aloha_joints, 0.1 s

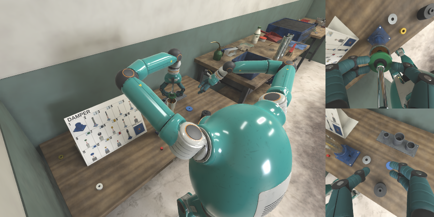R joints 84 88 -70 121 -89 47 -80, 489 -207 248, 40 41 -82, 71 -71 -1, 44, tips 0 -31 146, 12 30 147, -12 30 147. L joints 115 50 -78 100 -68 91 -47, 427 62 321, -6 1 -100, -53 -85 3, 42, tips 0 32 130, 12 -27 131, -12 -27 131. Torso joints 463. Base. Camera -243 507 921, 65 -38 -66, -47 -88 5
[2.014, 0.872, -1.366, 1.737, -1.184, 1.595, -0.829, 0.33, 0.000, 0.032, 0.130, 0.012, -0.027, 0.131, -0.012, -0.027, 0.131, 1.468, 1.535, -1.229, 2.118, -1.562, 0.819, -1.389, 0.35, 0.000, -0.031, 0.146, 0.012, 0.030, 0.147, -0.012, 0.030, 0.147, 0.463, 0.000, 0.000, 0.000]

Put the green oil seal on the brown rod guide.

[2.004, 0.868, -1.371, 1.734, -1.186, 1.591, -0.833, 0.21, 0.000, 0.026, 0.128, 0.012, -0.022, 0.129, -0.012, -0.022, 0.129, 1.587, 1.540, -1.394, 2.115, -1.547, 0.760, -1.390, 0.35, 0.000, -0.031, 0.146, 0.012, 0.031, 0.147, -0.012, 0.031, 0.147, 0.465, 0.000, 0.000, 0.000]
